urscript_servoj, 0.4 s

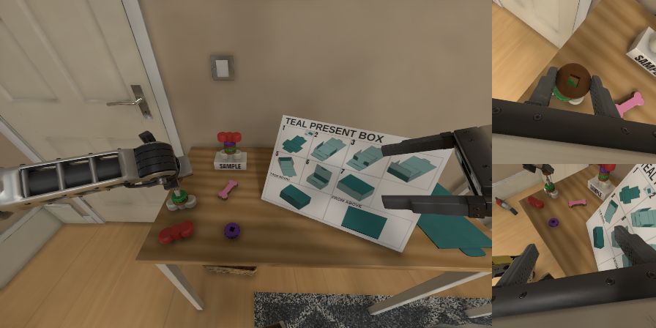R joints -20 48 71 144 -65 92 -21, 266 -289 302, 59 58 -56, 76 -64 13, 110. L joints 81 34 -91 111 -140 87 92, 520 126 135, 64 14 -76, 22 -98 0, 47. Torso joints 380. Base. Camera 123 -17 483, 75 -16 -64, -20 -98 0
servoj([-0.3525, 0.8320, 1.2471, 2.5102, -1.1419, 1.6052, -0.3616]) # right
rq_move(0) # right
servoj([1.4099, 0.5906, -1.5890, 1.9288, -2.4428, 1.5266, 1.6025]) # left
rq_move(145) # left
set_torso([0.380])
set_base([0.000, 0.000, 0.0000])

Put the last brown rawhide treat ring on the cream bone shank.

servoj([-0.3527, 0.8327, 1.2479, 2.5110, -1.1425, 1.6055, -0.3604]) # right
servoj([1.3882, 0.6258, -1.6047, 1.9676, -2.4648, 1.4968, 1.5911]) # left
rq_move(168) # left
set_base([0.000, 0.000, -0.0003])
